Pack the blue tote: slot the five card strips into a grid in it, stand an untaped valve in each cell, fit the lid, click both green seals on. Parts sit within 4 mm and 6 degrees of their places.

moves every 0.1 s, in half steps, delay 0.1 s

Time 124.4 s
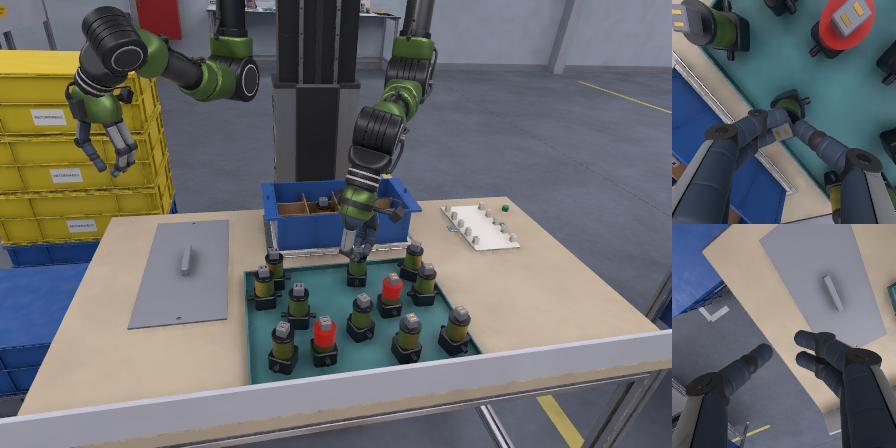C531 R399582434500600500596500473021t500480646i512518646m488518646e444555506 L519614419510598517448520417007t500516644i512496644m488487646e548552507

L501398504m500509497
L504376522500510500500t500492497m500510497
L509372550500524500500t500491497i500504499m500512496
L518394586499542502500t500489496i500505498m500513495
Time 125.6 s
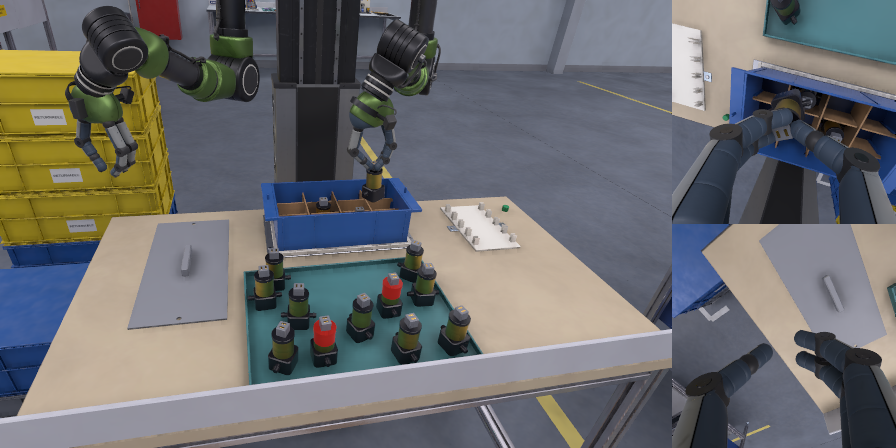C531 R399582434500600500596500473021t500480646i512518646m488518646e444555506 L528585465517598504404517480004t500514643i512499644m488487646e559554546

L531496653503576503500
L526510633504566501500
L519528598504548501500
L511534559502530501500
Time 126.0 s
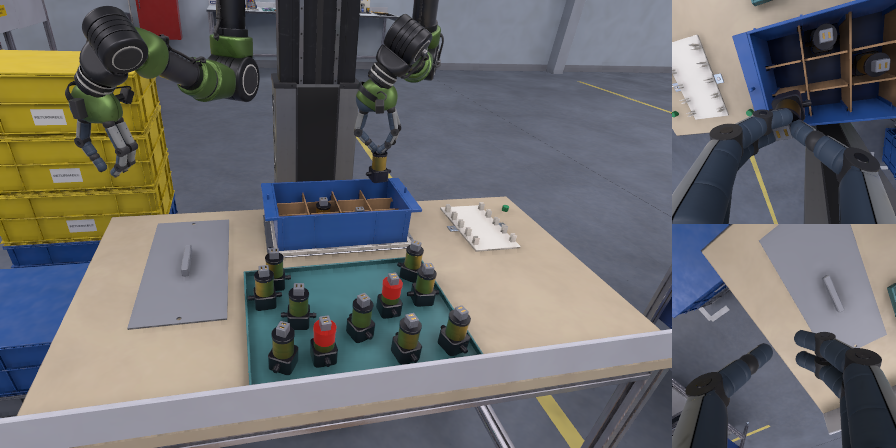C531 R399582434500600500596500473021t500480646i512518646m488518646e444555506 L533586487517599498403517516004t500514643i512499644m488487646e565548565

L505528528i500504499m500516493
hold
hold
hold
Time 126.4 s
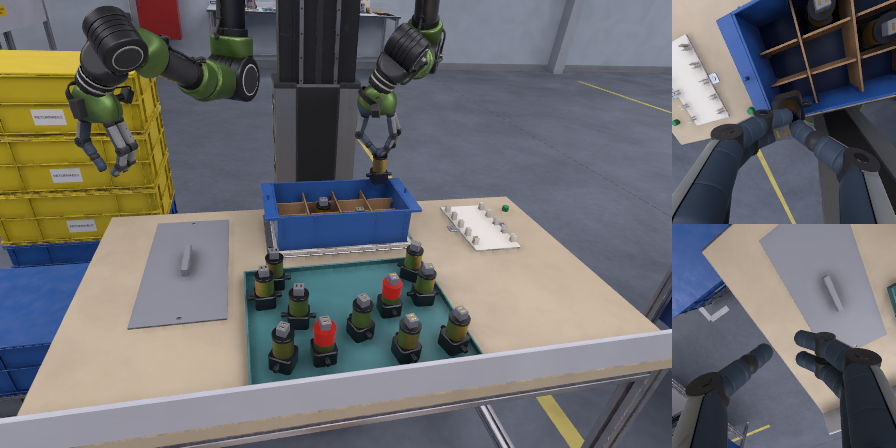C531 R399582434500600500596500473021t500480646i512518646m488518646e444555506 L533590490516599498404516523004t500514643i512499645m488487646e566547568

hold
hold
hold
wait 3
L500510500499494504500
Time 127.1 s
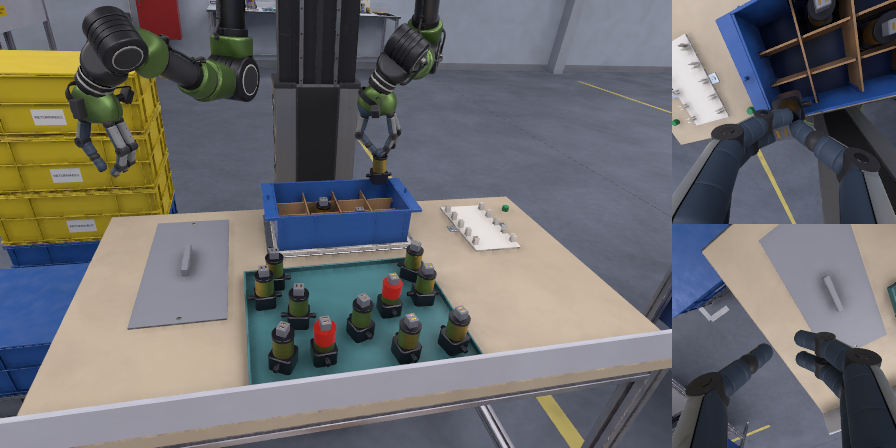C531 R399582434500600500596500473021t500480646i512518646m488518646e444555506 L533590490516599498404516523004t500514643i512500645m488487646e566547568

L502524499497490505500i500503498m500517492
L502548499
L502568501497494503500
L501580502
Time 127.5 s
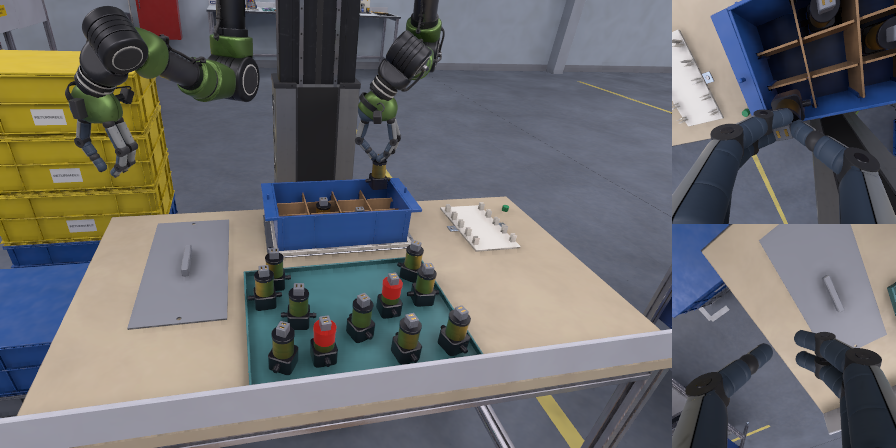C531 R399582434500600500596500473021t500480646i512518646m488518646e444555506 L533594489514599498403514519004t500514643i512500644m488487646e566546570

L501586502499500502500
L501582502
L499574502
L499556502
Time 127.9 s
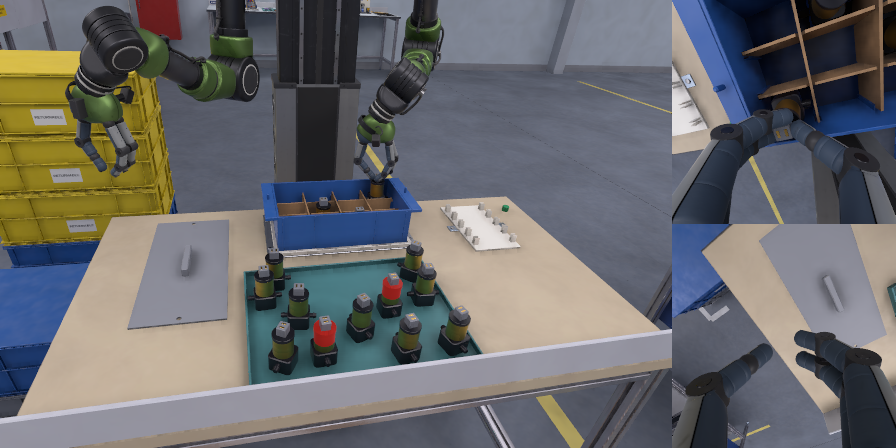C531 R399582434500600500596500473021t500480646i512518646m488518646e444555506 L533608490513599498403514518004t500514643i512500644m488487646e565546571

L499538502
L501522502i500502499
hold
hold
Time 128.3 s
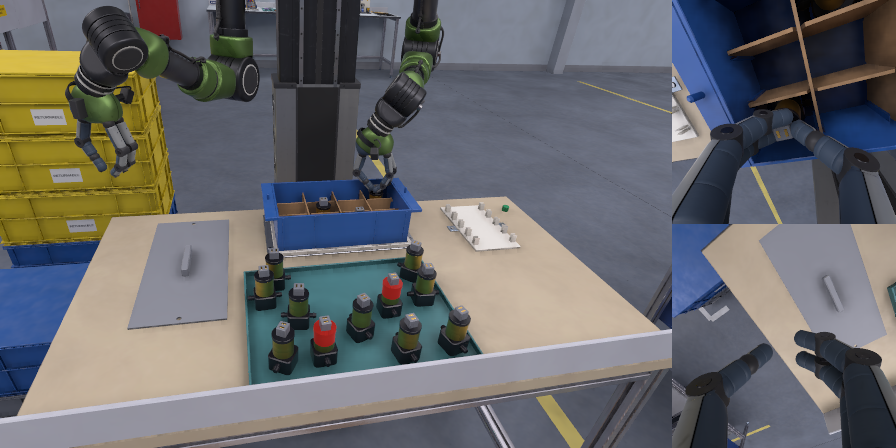C531 R399582434500600500596500473021t500480646i512518646m488518646e444555506 L533614490513599497403514518004t500514643i512499644m488487646e565546571

hold
Lt500491497m500514494
Lt500497499i500501500m500505498
Lt500501500i500499500m500499500
Lt500502500i500498500m500498500
Lt500502500i500498500
Li500498500
hold
Lt500502501
Li500499500
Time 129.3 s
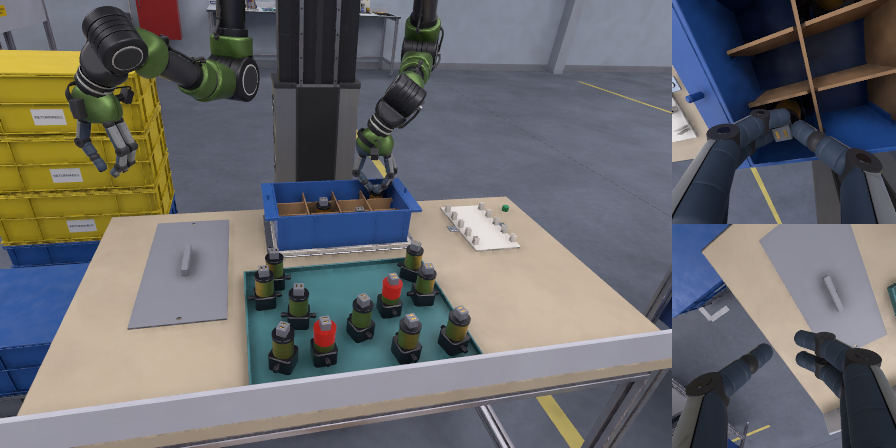C531 R399582434500600500596500473021t500480646i512518646m488518646e444555506 L534614490513599497403513518009t500516643i512496645m488484646e565546571

hold
Lt500503501
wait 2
L500478500i500501500
L493456494500498500500
L473438468499490502500t500500501
L449438437499480502500t500497500i500498500
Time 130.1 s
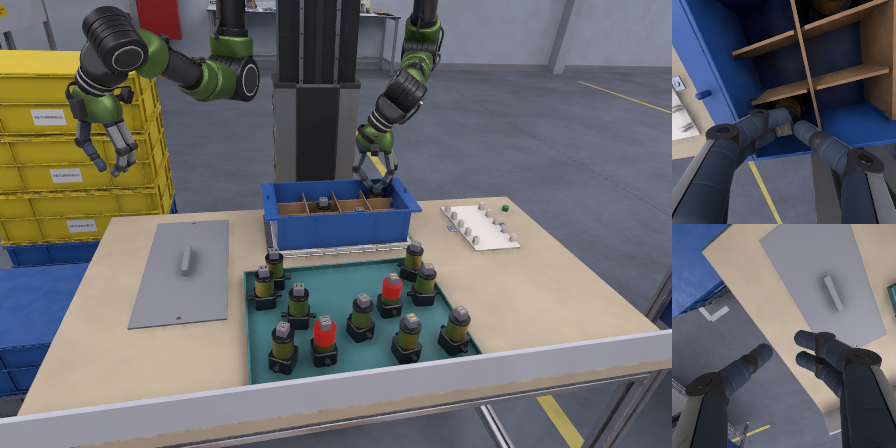C531 R399582434500600500596500473021t500480646i512518646m488518646e444555506 L533611489513599497403513518011t500518644i512496645m488484646e565546571

L426456406499472504500t500497500i500489501m500499500
L412476387501466504500t500499501i500488502
L404494379501462504500t500501501
L401502376500462506500t500502501i500494501
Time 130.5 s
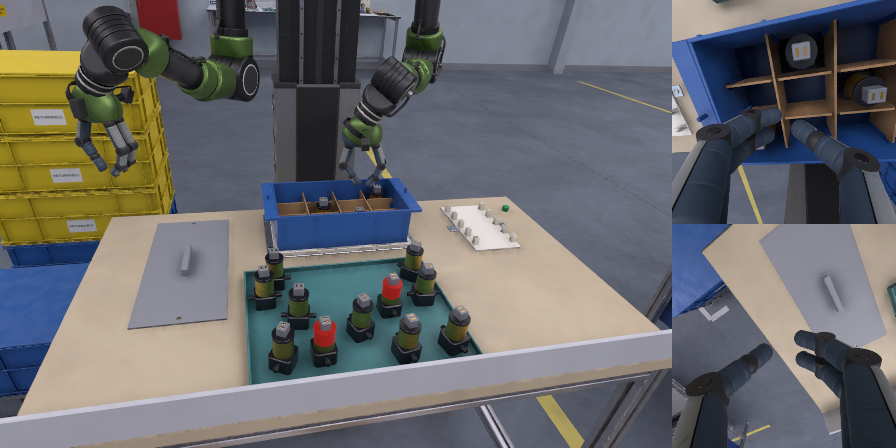C531 R399582434500600500596500473021t500480646i512518646m488518646e444555506 L522604475512599499401512503014t500516644i512487646m488484646e565551558

L399504376498462506500
L401504376497462505500
L400504378497460505500
L402506378497460505500
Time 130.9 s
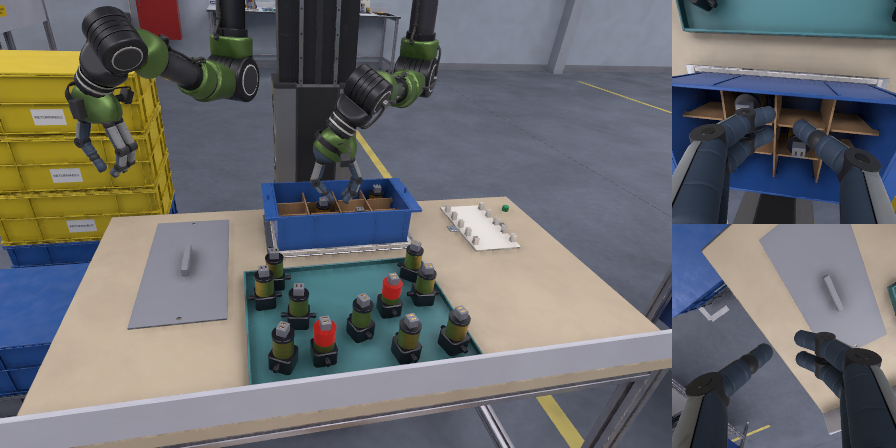C531 R399582434500600500596500473021t500480646i512518646m488518646e444555506 L506605455510600502402510482017t500518645i512483646m488484646e558555536

L401506376497462505500
L401506376497462505500
L402504378497462505500
L407504384497464505500
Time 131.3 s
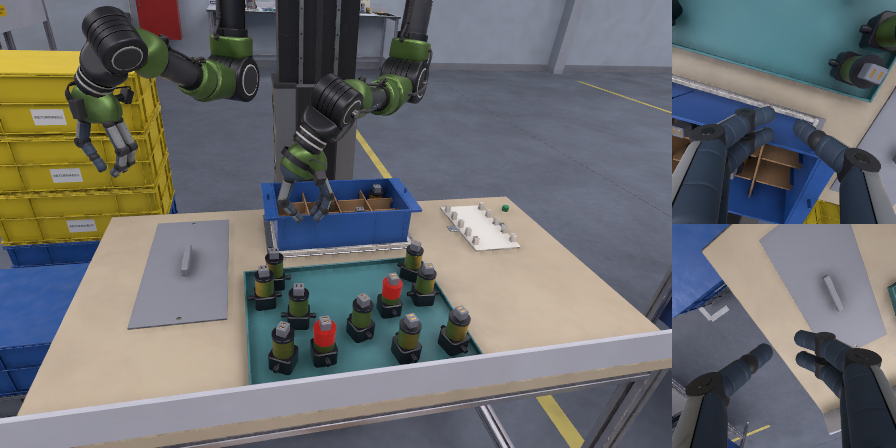C531 R399582434500600500596500473021t500480646i512518646m488518646e444555506 L488607432507600503409507459017t500518645i512483646m488483646e544553513

L421504400495468505500
L440502424495476505500
L465500453
L483500479498492501500
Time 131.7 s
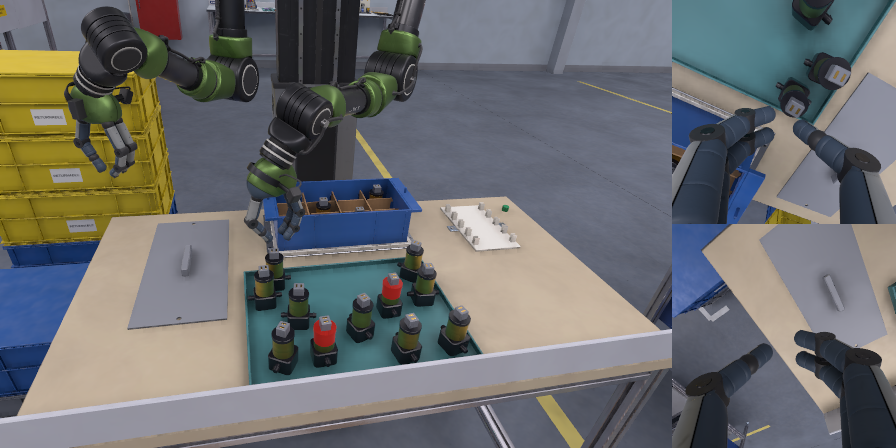C531 R399583434500600500596500473021t500480646i512518646m488518646e444555506 L477607419505600502416505446017t500518645i512483646m488483646e537549502

hold
hold
hold
hold
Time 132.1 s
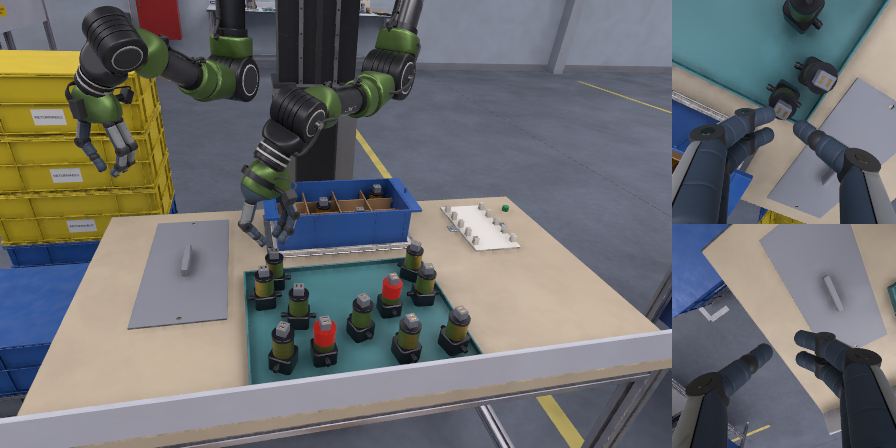C531 R399582434500600500596500473021t500480646i512518646m488518646e444555506 L476607417504600502417504444017t500518645i512483646m488483646e535548499

L504510501500502500500t500504500i500496500m500496500
L504522501
L503532503
L501534502499502502500
L501532502
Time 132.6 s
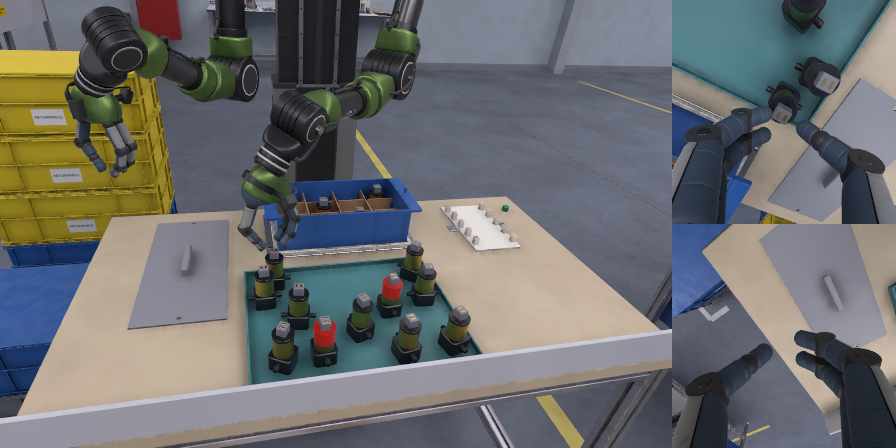C531 R399582434500600500596500473021t500480646i512518646m488518646e444555506 L476611417504600502417505445025t500521645i512480647m488480646e535548499

L501526502
hold
L501508502
hold
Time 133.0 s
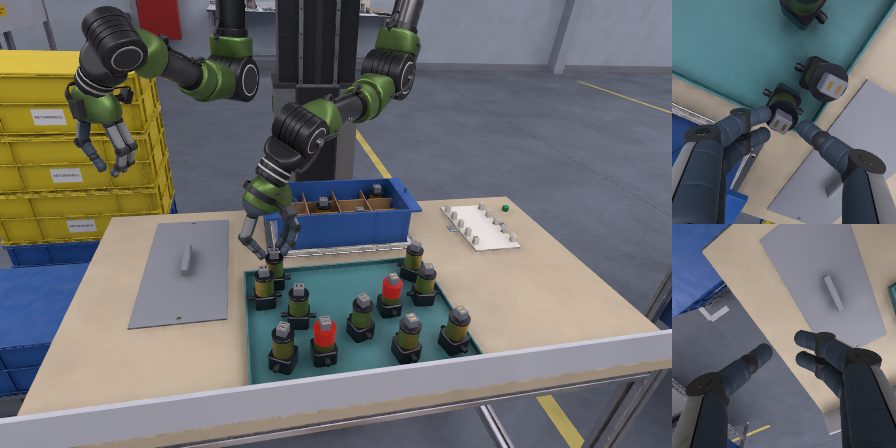C531 R399582434500600500596500473021t500480646i512518646m488518646e444555506 L476615417504600502416504445025t500522645i512479647m488480646e535548498

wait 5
L503498503
hold
hold
hold
Lt500497500i500504500m500504500
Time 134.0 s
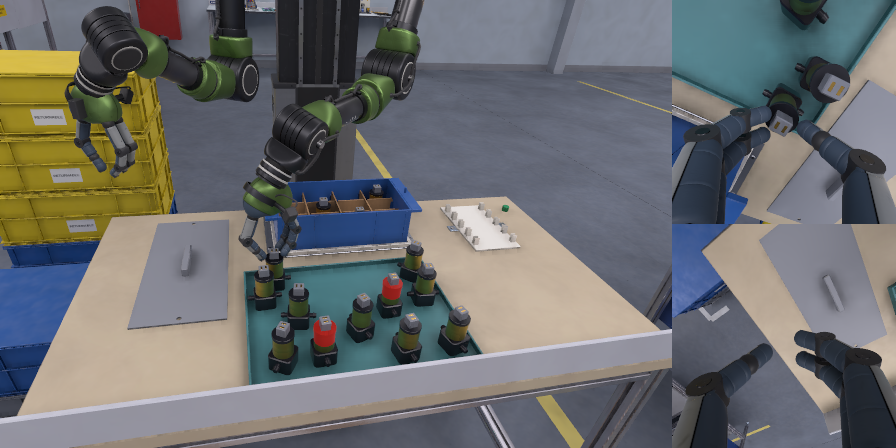C531 R399582434500600500596500473021t500480646i512518646m488518646e444555506 L476615417504600502416504445025t500522645i512479647m488480646e535548499

Lt500496500i500505500
Lm500504500
Lt500496500i500505500m500505500
Lt500496500i500505500
Li500505500m500505500
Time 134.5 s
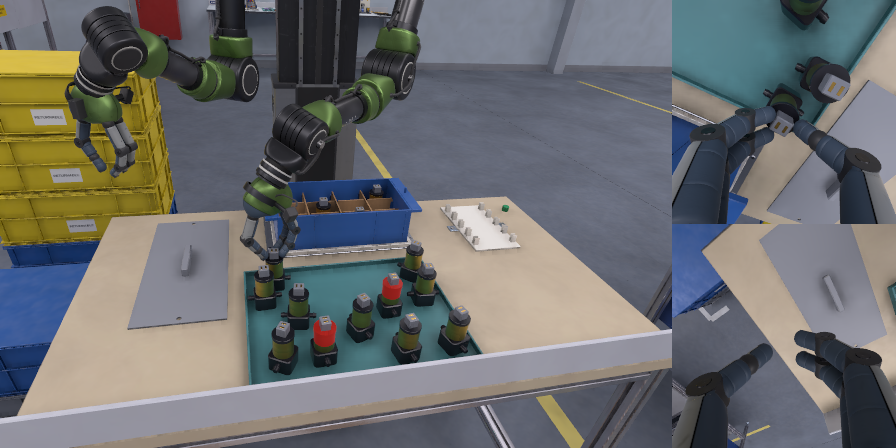C531 R399582434500600500596500473021t500480646i512518646m488518646e444555506 L476615417504600502416504445015t500517645i512484647m488485646e535548499

Lt500501500i500500499m500505500
L501498502i500500499m500505500
Lt500501500m500505500
Lm500505500
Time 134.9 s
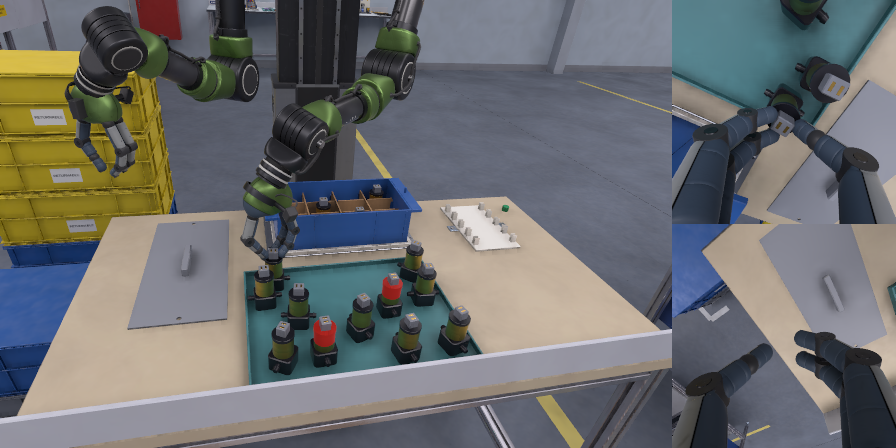C531 R399582434500600500596500473021t500480646i512518646m488518646e444555506 L476615417504600502416504445013t500517645i512485647m488490647e535548499

Lm500505500
Lt500496499i500503499m500502499
Lt500491497i500507498m500505497
hold
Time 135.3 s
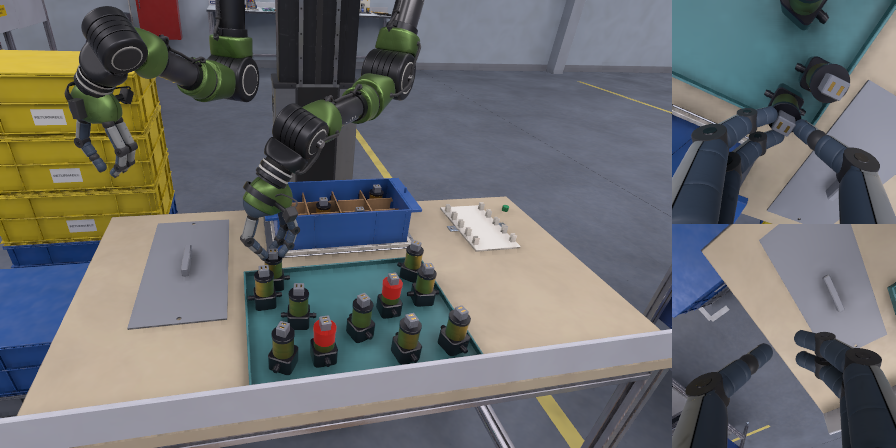C531 R399582434500600500596500473021t500480646i512518646m488518646e444555506 L476615417504600502416504445009t500516645i512486646m488494646e535548499

L501494502t500492497i500508498m500505498
L501472502t500492497i500510497
L503444505t500491496i500511496m500505498
L510406517t500490496i500512495
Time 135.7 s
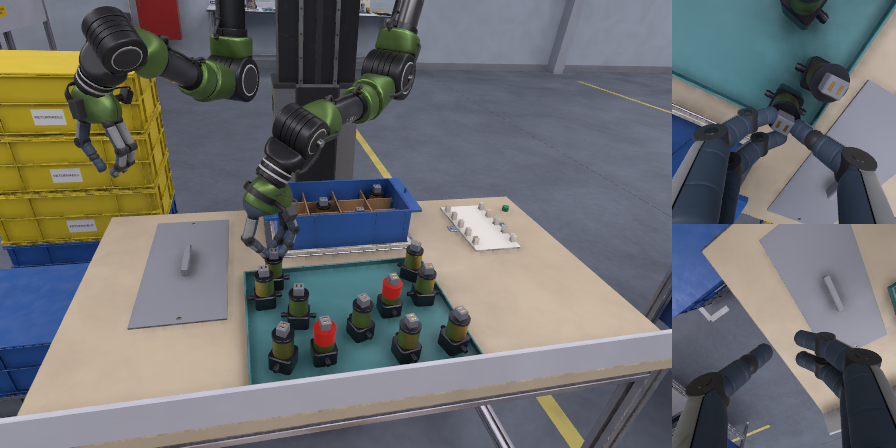C531 R399582434500600500596500473021t500480646i512518646m488518646e444555506 L476614417504600502416504445006t500514644i512486647m488497645e535548499

L523380537501500498500
L543380570t500488496i500513495m500505498
L562398600501500496500t500487494i500515494m500506497
L578424625502500494500t500486494
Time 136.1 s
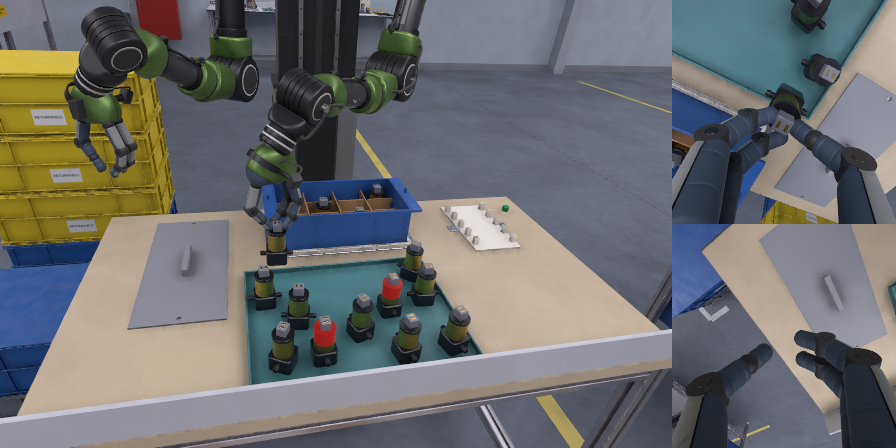C531 R399583434500600500596500473021t500480646i512518646m488518646e444555506 L480596423504600501416504445004t500513644i512486647m488498645e540551507

L587444637i500516493
L590458642503502495500
L589472638503502495500i500517493m500505498
L573496613
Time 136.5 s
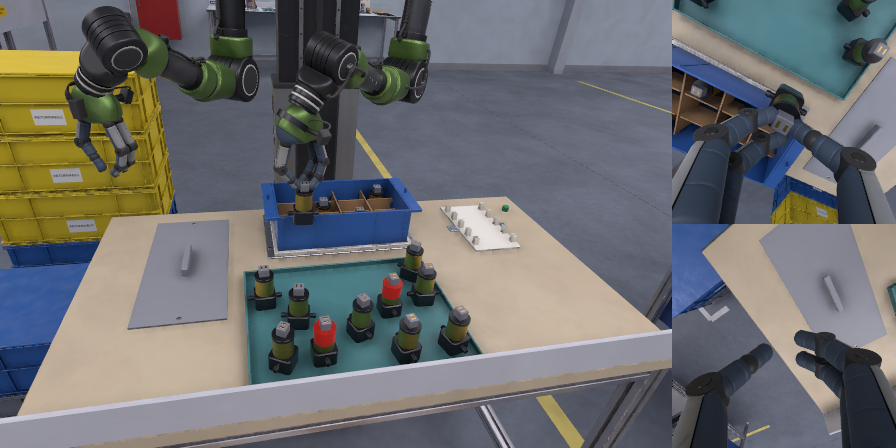C531 R399582434500600500596500473021t500480646i512518646m488518646e444555506 L491588441506600501416506446004t500513644i512486647m488498644e548555520

L552518582
L531524548
hold
L506506510501500498500
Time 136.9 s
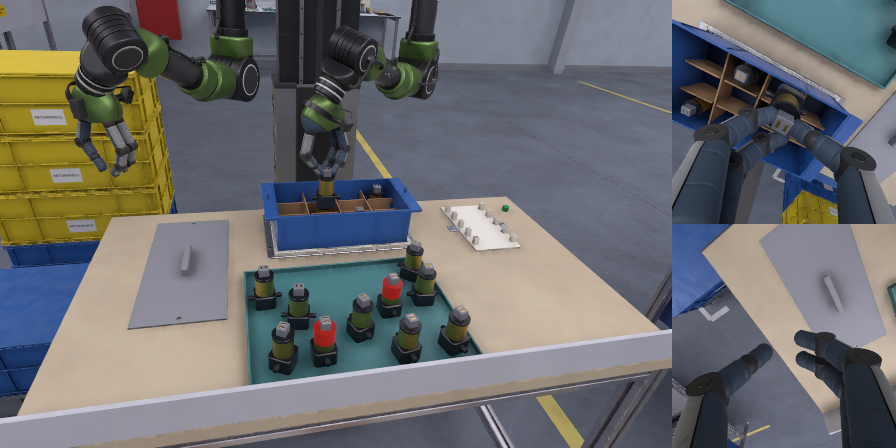C531 R399582434500600500596500473021t500480646i512518646m488518646e444555506 L501589456508600503416508446004t500513644i512486647m488498644e557555534

hold
hold
hold
L503516505500498500500i500518492m500504498
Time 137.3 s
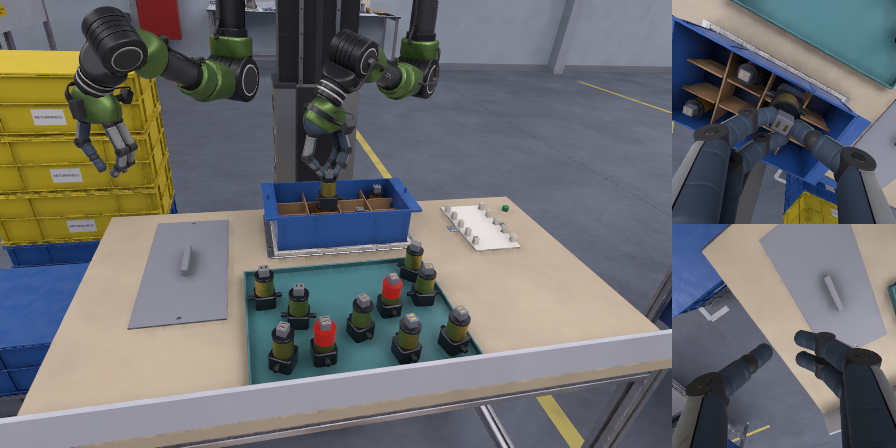C531 R399582434500600500596500473021t500480646i512518646m488518646e444555506 L502590457508600503416509446004t500513644i512486647m488498644e557555535

L505536503500496500500
L505558503
L503572503500496500500
L501580502
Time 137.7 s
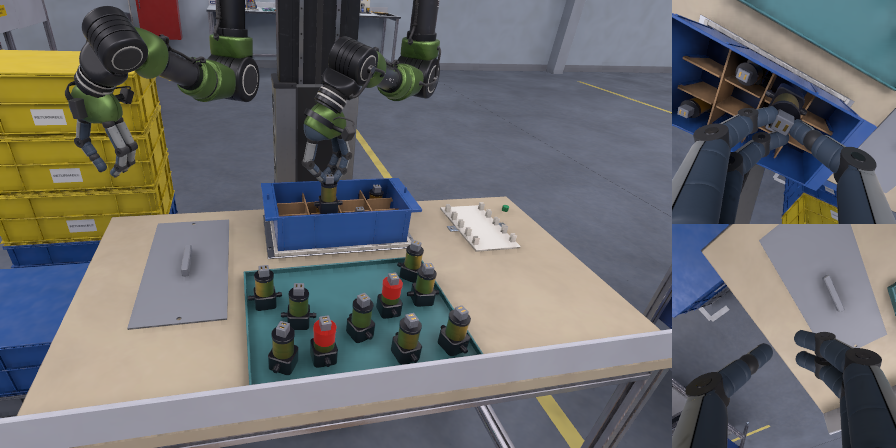C531 R399582434500600500596500473021t500480646i512518646m488518646e444555506 L502594457508600503417509445004t500513644i512486647m488498644e558555536

L501582502m500503499
L501576502
L501566502
L501550502
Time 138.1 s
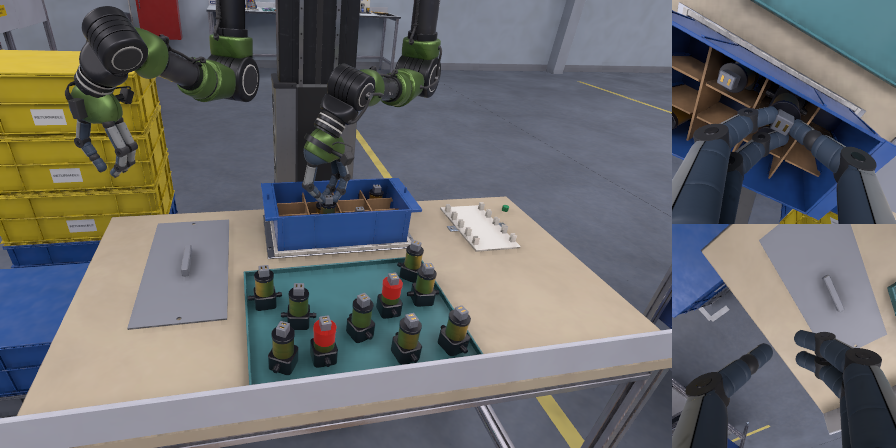C531 R399582434500600500596500473021t500480646i512518646m488518646e444555506 L502609457509600504417509444004t500513644i512486647m488498645e559555537

L501534502
L501520502
hold
hold
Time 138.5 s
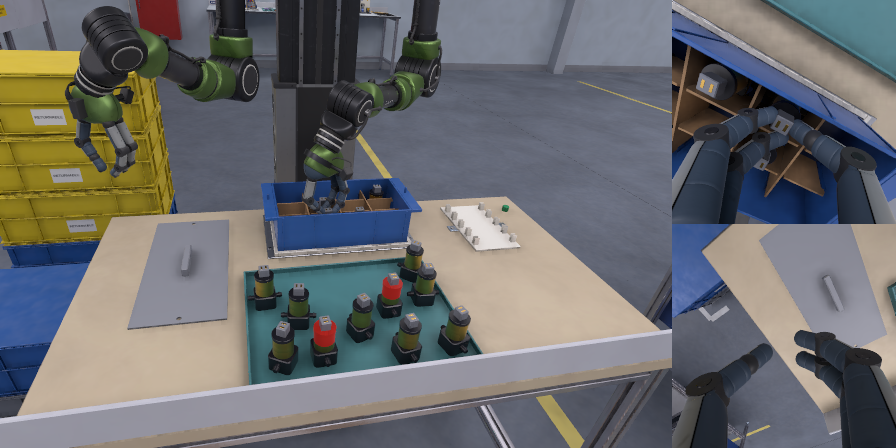C531 R399582434500600500596500473021t500480646i512518646m488518646e444555506 L502614457508600503417509444004t500513644i512486647m488498645e559555537

Li500519491m500503499
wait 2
Lt500493498i500510496m500501500
Lt500499500i500500501m500500499
Lt500502500i500499500m500498500
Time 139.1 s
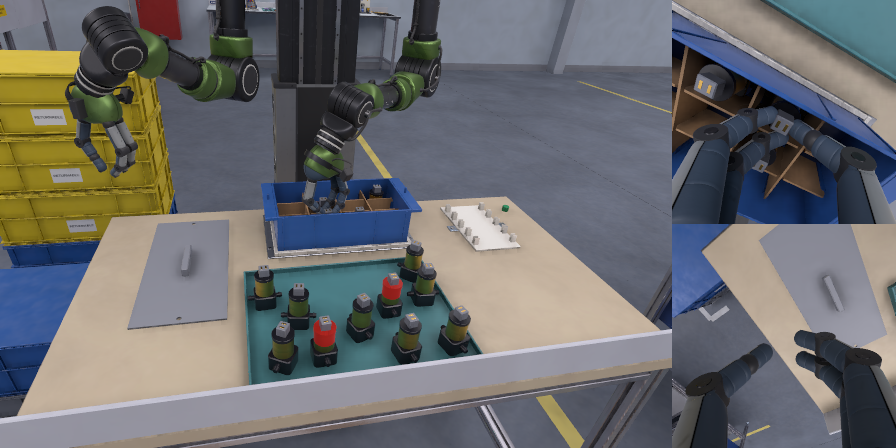C531 R399582434500600500596500473021t500480646i512518646m488518646e444555506 L502614457508600503417509444005t500513644i512485647m488498645e559555537

Lt500503500i500498500m500497500
Lt500504500i500497499m500496500
Lt500508501i500494500m500488501
Lt500510501m500485501
Lt500512502i500498500
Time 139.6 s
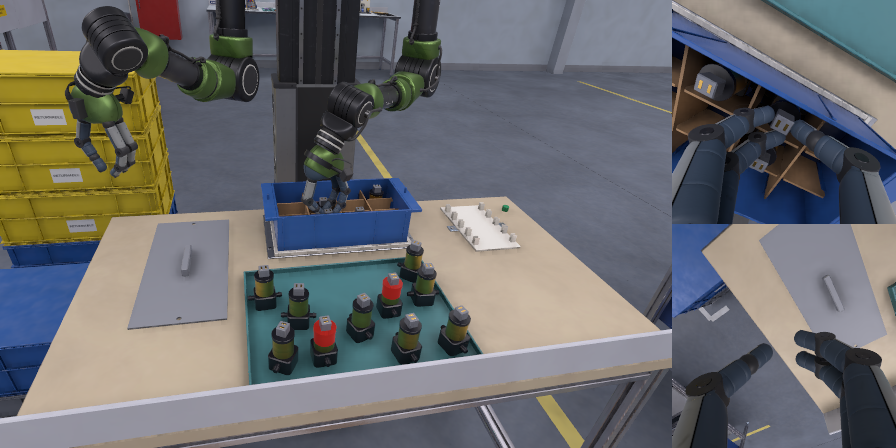C531 R399582434500600500596500473021t500480646i512518646m488518646e444555506 L502614457508600503417509444012t500516644i512481647m488493645e559555537

Lt500503501m500492501
Lt500498501
hold
hold
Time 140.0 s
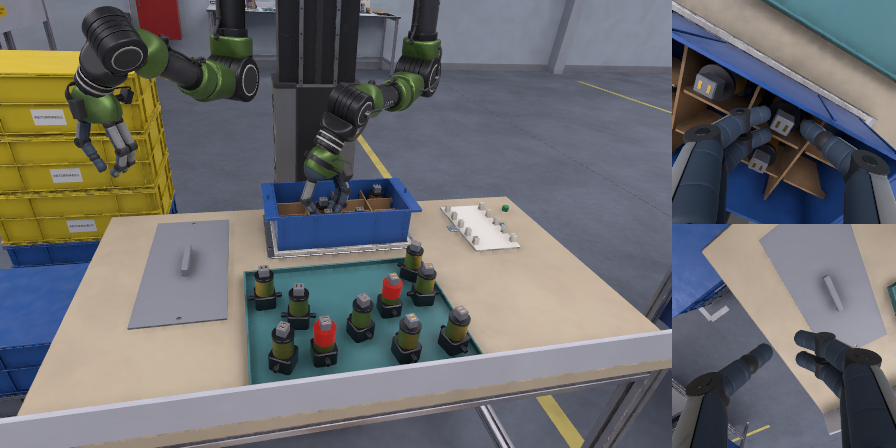C531 R399582434500600500596500473021t500480646i512518646m488518646e444555506 L502615457508600503417509444027t500524645i512479647m488481646e559555537

hold
hold
L499472502
L502448494500504500500
L509428459500520500500
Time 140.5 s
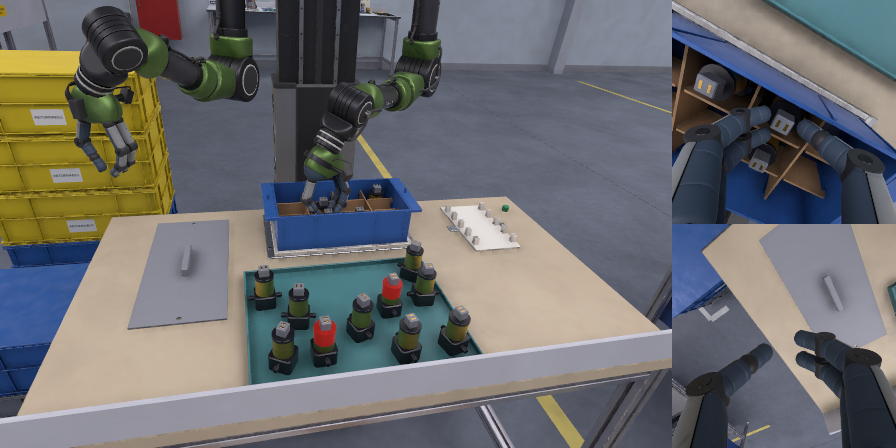C531 R399582434500600500596500473021t500480646i512518646m488518646e444555506 L502614457508600503417509444025t500522646i512479647m488480646e559555537

L519428420501540496500
L529452377503560495500
L536478352504574493500
L537500338502580492500
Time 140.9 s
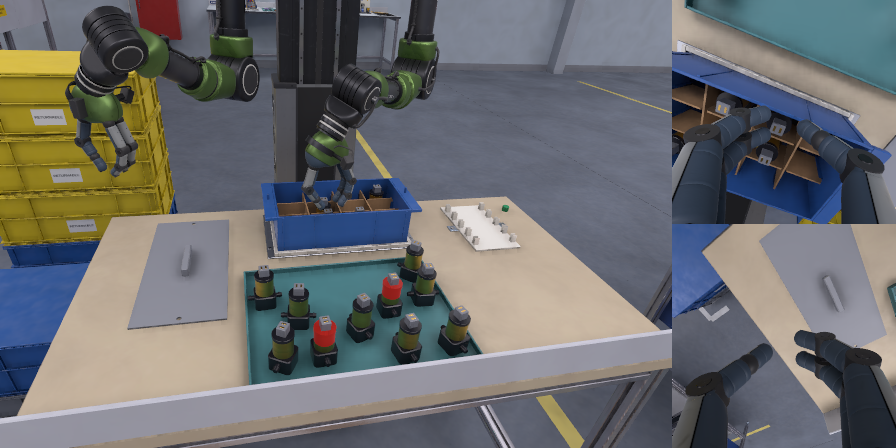C531 R399582434500600500596500473021t500480646i512518646m488518646e444555506 L504604447510599502409510459025t500522646i512479647m488480646e554556529

L539508332502582494500
L541510333500582494500
L540510335500582494500
L540510337498582493500
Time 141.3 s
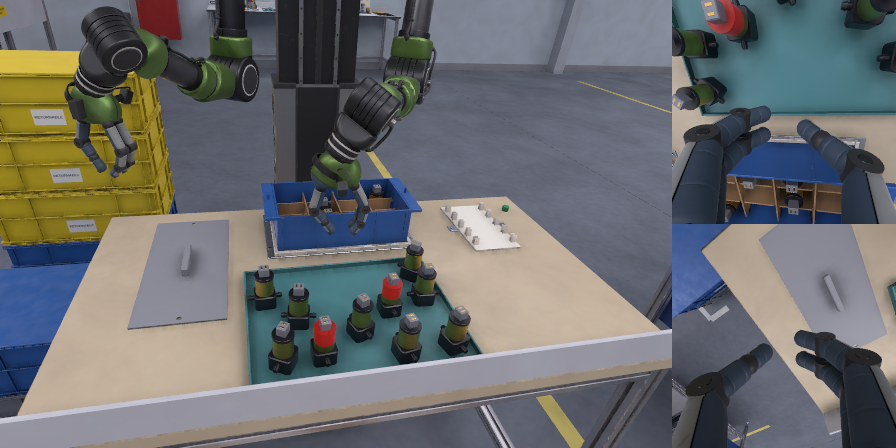C531 R399582434500600500596500473021t500480646i512518646m488518646e444555506 L511605417515599498401515507025t500522646i512479647m488480646e545549497

L538510342498580493500
L534508364497570495500
L529506394497556495500
L519504437499536498500
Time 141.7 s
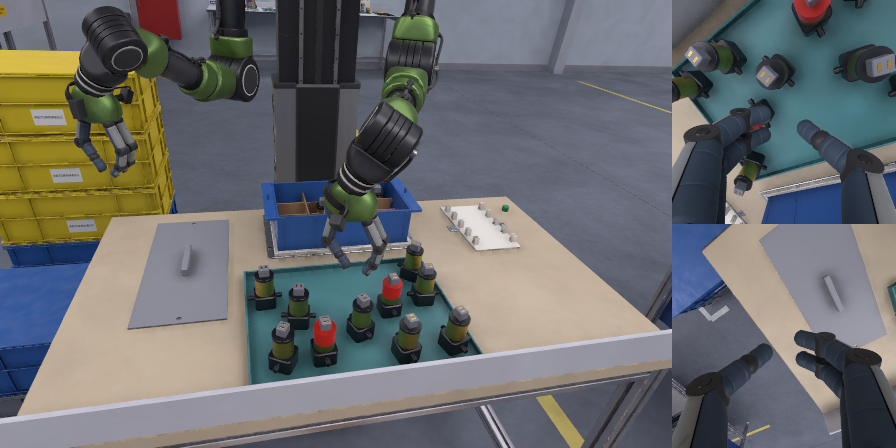C531 R399582434500600500596500473021t500480646i512518646m488518646e444555506 L517607392516598491413519546025t500522646i512479647m488480646e542534471

hold
hold
hold
hold
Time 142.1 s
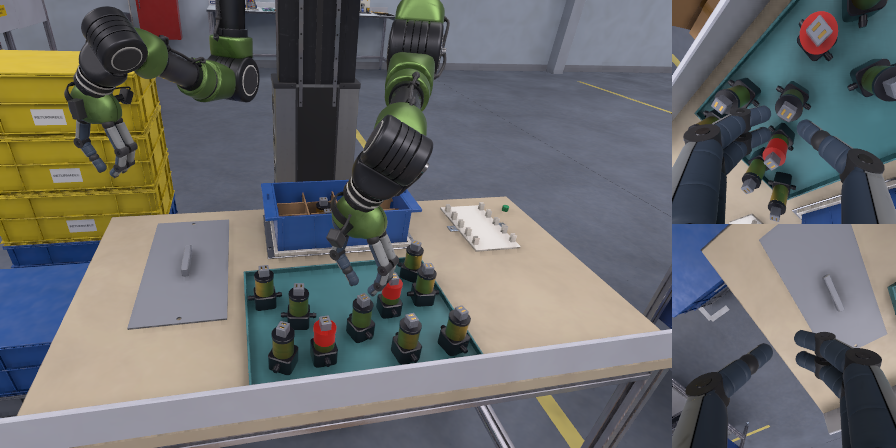C531 R399582434500600500596500473021t500480646i512518646m488518646e445555506 L518607386516598488419519556025t500522646i512479647m488480646e541529466

hold
L501510502
L501522502
L501532502498498499500
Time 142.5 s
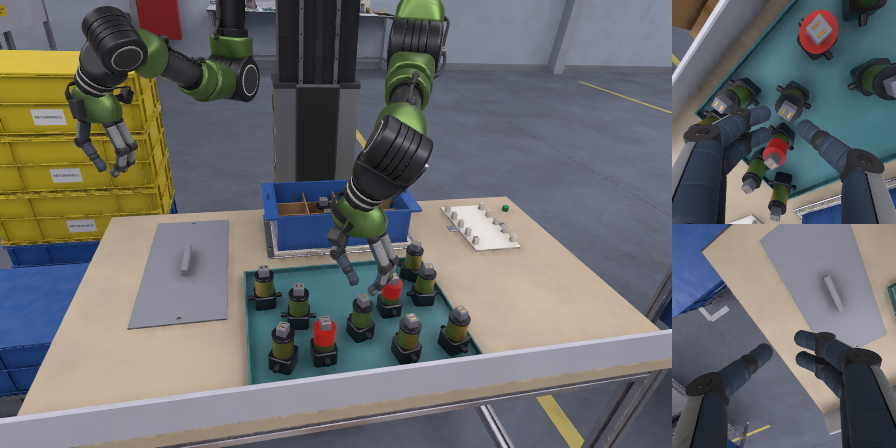C531 R399582434500600500596500473021t500480646i512518646m488518646e444555506 L518608387516598488419520556025t500522646i512479647m488480646e541529466

L501534502
L501530502
L503526505
hold
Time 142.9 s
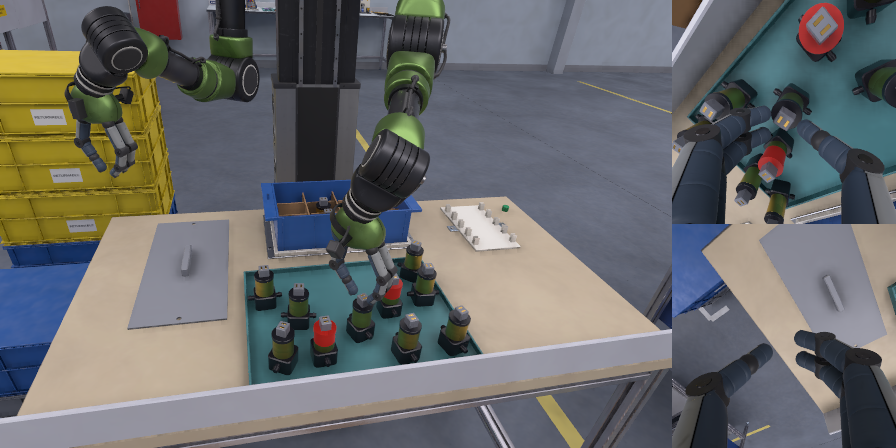C531 R399582434500600500596500473021t500480646i512518646m488518646e444555506 L518613386516598488419520555025t500522646i512479647m488480646e541527464

hold
hold
L501498502
hold
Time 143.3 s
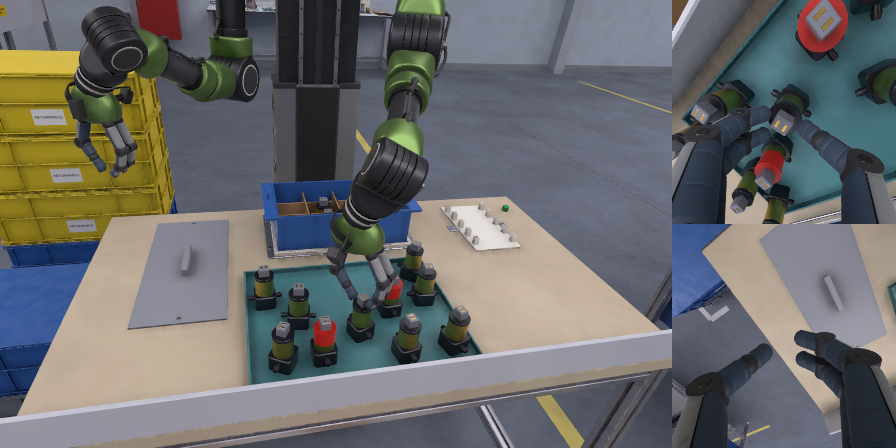C531 R399582434500600500596500473021t500480646i512518646m488518646e444555506 L518615386516598488419520555025t500522646i512479647m488480646e540526463

hold
hold
Lt500494500i500505500m500504501
hold
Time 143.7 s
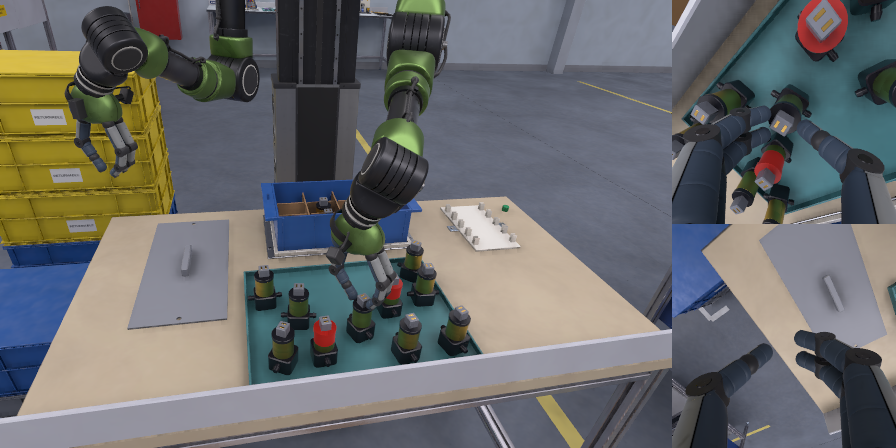C531 R399582434500600500596500473021t500480646i512518646m488518646e444555506 L518615386516598488419520555025t500521646i512479647m488480646e540526463

Lt500494500i500505500m500505500
Lt500494500i500506500m500506500
Lt500494500i500501500m500506500
Lt500496500m500506500
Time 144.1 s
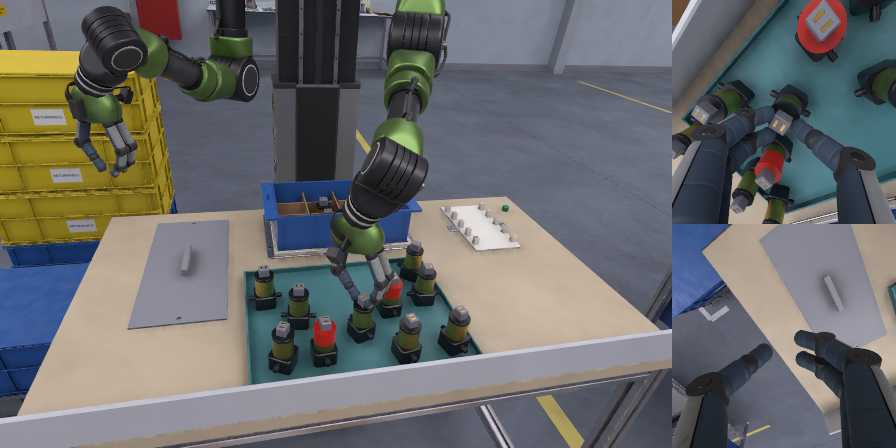C531 R399582434500600500596500473021t500480646i512518646m488518646e444555506 L518615386516598488419520555013t500515646i512482648m488487647e540526463

Lt500499499m500506499
Lm500506500
Lm500506499
Lt500492497i500507497m500504498
Lt500485494i500512495m500508495
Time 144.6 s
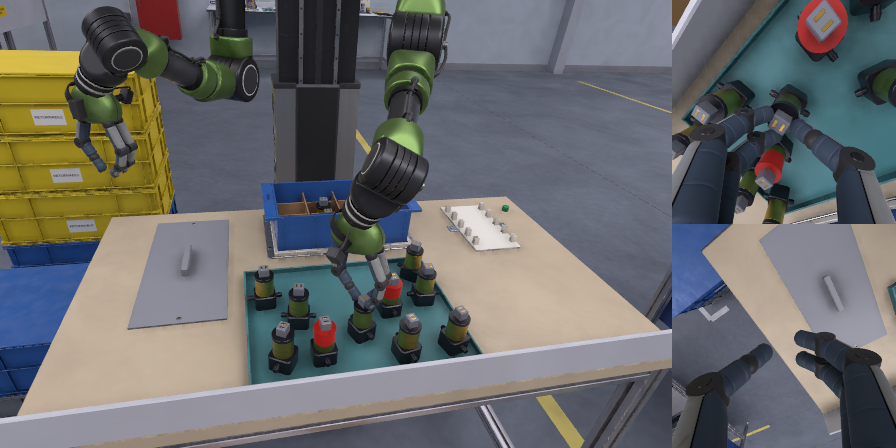C531 R399582434500600500596500473021t500480646i512518646m488518646e444555506 L518615386516598488419520555011t500515646i512482648m488492647e540526463

Lt500483493i500514495m500510495
L501486502t500483493
L501462502m500509496
L503426505i500514495
